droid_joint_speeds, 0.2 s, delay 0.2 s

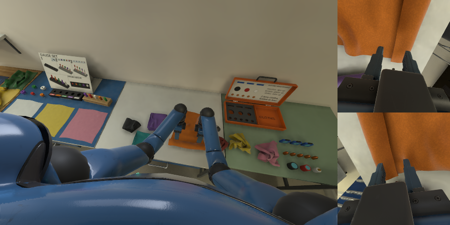R joints -10 12 80 3 -110 -79, 437 -138 859, -31 0 -95, 95 -1 -31, 39. L joints -25 19 70 8 -106 -63, 437 12 859, -31 -1 -95, -95 0 31, 42. Torso joints 776. Base. Head 10 58. Camera 98 12 1688, 52 9 -85, 17 -98 0

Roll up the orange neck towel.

[0.08, -0.17, 0.41, 0.05, 0.12, -0.08, 0.57, 0.03, -0.20, 0.48, -0.04, 0.08, -0.04, 0.56, 0.000, 0.000, 0.000, 0.00, 0.00, 0.00]
